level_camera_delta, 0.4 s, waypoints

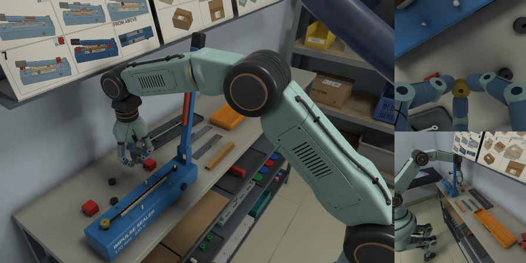R -173 560 668, 3 100 3, -100 3 9, 15, tips 0 -15 146, 14 8 146, -14 8 146. Base. Camera 1489, 1 57 82, 100 -1 0

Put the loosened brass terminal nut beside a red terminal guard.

R491567502500502501485t500507497i489494494m510495495 B500500500
